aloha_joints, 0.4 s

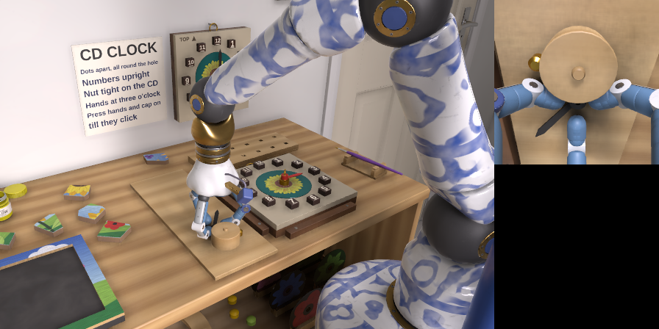R joints -73 23 -48 115 22 51 -50, 395 218 13, 0 1 -100, 44 90 1, 24, tips 0 -20 132, 17 10 132, -17 10 133. Torso joints 378. Base. Camera -166 559 489, 71 -53 -46, -58 -81 3
[-1.276, 0.401, -0.839, 2.000, 0.385, 0.897, -0.879, 0.17, 0.000, -0.020, 0.132, 0.017, 0.010, 0.132, -0.017, 0.010, 0.133, 0.378, 0.000, 0.000, 0.000]

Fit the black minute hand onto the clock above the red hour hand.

[-1.265, 0.413, -0.826, 2.009, 0.398, 0.877, -0.891, 0.17, 0.000, -0.020, 0.132, 0.017, 0.010, 0.133, -0.017, 0.010, 0.133, 0.378, 0.000, 0.000, 0.000]
